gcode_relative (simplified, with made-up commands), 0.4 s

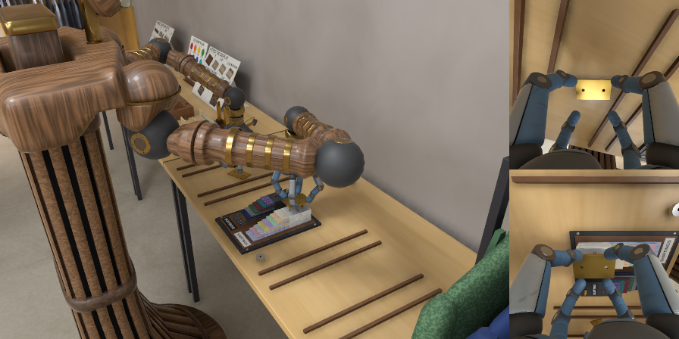R 542 -193 109, -1 0 -100, -68 74 1, 65, tips 0 -43 178, 42 -4 178, -5 42 178, -43 4 178. L 539 212 56, 0 0 -100, 91 -42 0, 92, tips 0 56 179, 56 0 179, 0 -56 179, -55 0 179. Base. Camera -183 -1224 928, 42 76 -49, 86 -50 -4

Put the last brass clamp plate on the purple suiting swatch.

T1 G91 G1 X-0.1 Y-0.3 Z-8.3 A0.1 B-0.4 C0.0 S50.3
T2 G91 G1 X-1.1 Y0.6 Z-28.5 A0.0 B0.2 C-0.8 S91.6
